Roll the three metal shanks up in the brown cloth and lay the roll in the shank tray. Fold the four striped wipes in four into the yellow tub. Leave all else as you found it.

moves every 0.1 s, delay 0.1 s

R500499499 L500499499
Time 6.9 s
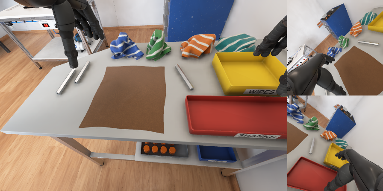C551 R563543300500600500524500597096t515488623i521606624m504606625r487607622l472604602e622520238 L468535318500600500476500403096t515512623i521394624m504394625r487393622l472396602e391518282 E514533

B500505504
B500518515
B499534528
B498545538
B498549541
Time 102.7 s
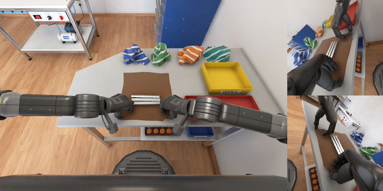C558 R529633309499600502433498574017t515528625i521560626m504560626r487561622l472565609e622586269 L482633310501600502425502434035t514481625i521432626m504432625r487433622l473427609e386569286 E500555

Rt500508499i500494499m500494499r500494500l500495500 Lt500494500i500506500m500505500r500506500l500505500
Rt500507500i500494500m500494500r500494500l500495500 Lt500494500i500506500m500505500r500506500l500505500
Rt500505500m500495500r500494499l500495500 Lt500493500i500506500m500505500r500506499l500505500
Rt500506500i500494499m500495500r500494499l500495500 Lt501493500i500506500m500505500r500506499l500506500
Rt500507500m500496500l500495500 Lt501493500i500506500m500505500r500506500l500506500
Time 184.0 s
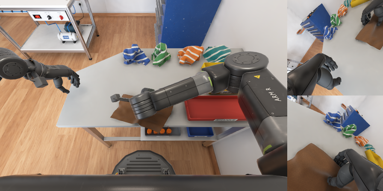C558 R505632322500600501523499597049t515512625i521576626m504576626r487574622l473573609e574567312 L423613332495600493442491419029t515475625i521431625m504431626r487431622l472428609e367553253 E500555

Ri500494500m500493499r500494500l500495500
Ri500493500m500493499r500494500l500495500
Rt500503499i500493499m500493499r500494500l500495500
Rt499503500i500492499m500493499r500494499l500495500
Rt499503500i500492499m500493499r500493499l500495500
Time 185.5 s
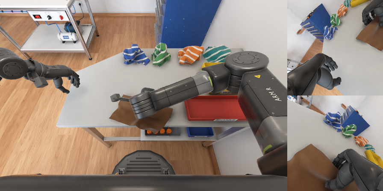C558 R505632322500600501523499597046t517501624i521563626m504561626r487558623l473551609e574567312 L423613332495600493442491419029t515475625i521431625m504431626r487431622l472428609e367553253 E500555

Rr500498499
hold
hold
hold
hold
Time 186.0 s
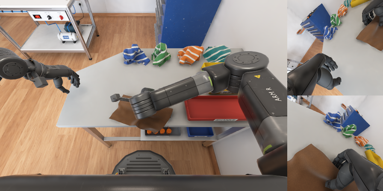C558 R505632322500600501523499597046t517501624i521563625m504562626r487558622l473557609e574567312 L423613332495600493442491419029t515475625i521431625m504431626r487431622l472428609e367553253 E500555

R501499500
R501498500
R501497500
R501496500
R501495500
R501495501i500495499
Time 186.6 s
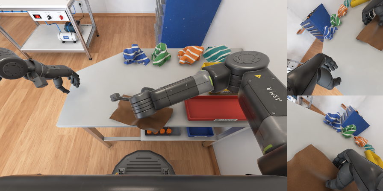C558 R505631322500600501523499597044t516503624i521562625m504562626r487557622l473557609e575566312 L423613332495600493442491419029t515475625i521431625m504431626r487431622l472428609e367553253 E500555

R501494502t500513500i500494499m500494499l500498500
R501492502t500513500i500493499m500493499l500497500
R501490502t500514500i499492499m500493499l500496500
R501490502t500511499i499493499m500493498l500495500
R501491502t500511499i500494499m501491498l500495500
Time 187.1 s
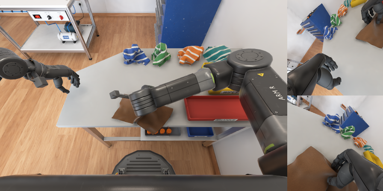C558 R505628323500600501523499597030t515512624i521556624m504557626r487556621l473554609e575565312 L423613332495600493442491419029t515475625i521431625m504431626r487431622l472428609e367553253 E500555

R501492502t500510499i500493500m501492499
R501493501t500509499i500493500m500494500r500499500
Rt500502501i500502501m500500501r500498500
Rt500504501i501500500m500499501r500496500
R501499500t500505501i500504502m500504501r500496500l500504500
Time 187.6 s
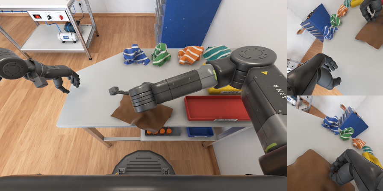C558 R505625324500600501523499597004t515528623i521546624m504547625r487555621l473549609e576563312 L423613332495600493442491419029t515475625i521431625m504431626r487431622l472428609e367553253 E500555

Rt500507500r500497500
Rt500507500
Rt499507500
Rt499506500
R502499499t499500500i500508501m500508500r500507500l500505500 L502499499t500504500i500497500m500496500r500496500l500497500
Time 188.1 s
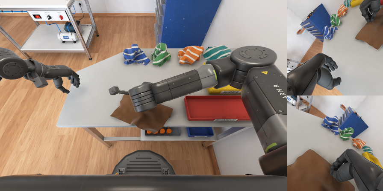C558 R505625324500600501523499597000t515536625i521548625m504550626r487551621l473553609e576563312 L423613332495600493442491419029t515475625i521431625m504431626r487431622l472428609e367553253 E500555

R504496498500499500500t500493500i500514501m500512500r500511500l500510500 L506500498t500509500i500491500m500491500r500491500l500492500
R506494498500498500500t500487500i500518501m500514500r500515500l500514500 L511501497501499500500t500514500i500486500m500486500r500488500l501489500
R509492499499497500500t500483500i500520499m500514500r500516500l501515500 L516501496501498499500t500517500i500483500m500484500r500486500l500484499
R511491498499497500500t500482500i500520499m500515500r500517500l498519500 L519502495501498499500t500513500m500487500r500487499l500487499
R512490498499497501500t500482499i500519499m500516500r500519500l499521500 L522502495501498499500
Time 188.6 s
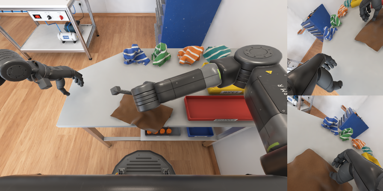C558 R507623323500600501521499598026t515526625i521567626m504566625r487567621l473567609e578562312 L427613331495600494444492418057t515489625i521416626m504417626r487418622l473415609e367553254 E500555

R513491497500496501500t500483499i500517499m500518500r500515501l500519498 L524503495501498499500
R514493497500496500500m500514500r500512500 L524503496501498500500i500499500
R515495497500496500500m500509500 L525503497501498500500
R516497497499496500500l500502500 L528502497502497499500
R519497496500495500500e521492492 L532502497502497499500
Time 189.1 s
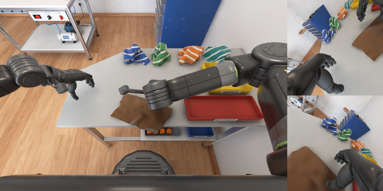C558 R513619322500600500515500599071t515504624i521590625m504589626r487590622l472592608e587559310 L438615329496600495446494416072t515496625i521410626m504409626r487409621l472407608e369556259 E500555

R521497495500495500500 L536502497502497499500
R523498494500495500500 L539502498
R524499494500495500500 L540502498502497499500
R524498494500494500500 L540502498e519513531
R522498494500494500500 L536502498501497499500e520512529
